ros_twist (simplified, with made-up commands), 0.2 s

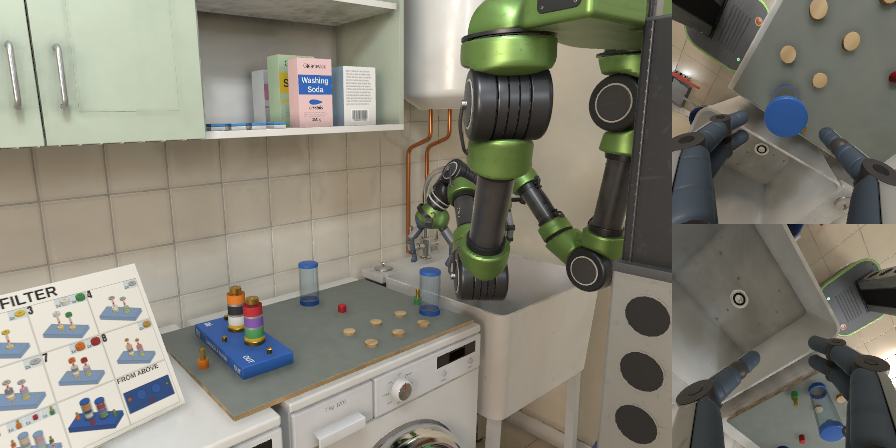R 444 -296 190, 0 0 -100, -87 49 0, 52, tips 0 -35 145, 12 34 147, -12 34 146. L 482 -54 168, 0 0 -100, 86 51 0, 77, tips 0 48 145, 12 -47 147, -12 -47 146. Base. Camera -408 932 546, 78 -59 -21, -60 -80 -3

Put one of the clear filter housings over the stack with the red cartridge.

right_twist: {linear: {x: 0.000, y: 0.000, z: 0.000}, angular: {x: 0.00, y: 0.00, z: 0.00}}
right_gripper: {position: 0.053}
right_thumb: {thumb_x: 0.000, thumb_y: 0.000, thumb_z: 0.000}
right_index: {index_x: 0.000, index_y: 0.000, index_z: 0.000}
right_middle: {middle_x: 0.000, middle_y: 0.000, middle_z: 0.000}
left_twist: {linear: {x: 0.000, y: 0.007, z: -0.169}, angular: {x: 0.00, y: 0.00, z: 0.00}}
left_gripper: {position: 0.069}
left_thumb: {thumb_x: 0.000, thumb_y: -0.025, thumb_z: 0.003}
left_index: {index_x: 0.000, index_y: 0.022, index_z: 0.000}
left_middle: {middle_x: 0.000, middle_y: 0.025, middle_z: -0.004}
cmd_vel: {linear: {x: 0.000, y: 0.000}, angular: {z: 0.00}}
